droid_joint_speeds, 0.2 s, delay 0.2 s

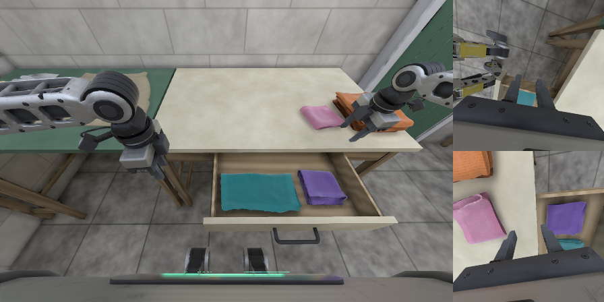R joints 85 67 -94 82 89 -73 -83, 494 -430 862, 15 3 -99, -98 -14 -15, 51. L joints 86 54 -90 131 86 -89 -8, 322 174 895, 0 0 -100, 100 8 0, 30. Torso joints 371. Base. Head 0 52. Camera 115 0 1237, 62 0 -79, 0 -100 0

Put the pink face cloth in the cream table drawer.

[-0.12, -0.75, 0.15, -1.41, 0.19, -0.04, -0.82, 0.51, 0.00, 0.00, 0.00, 0.00, 0.00, 0.00, 0.00, 0.72, 0.000, 0.000, 0.000, 0.00, 0.00, 0.00]
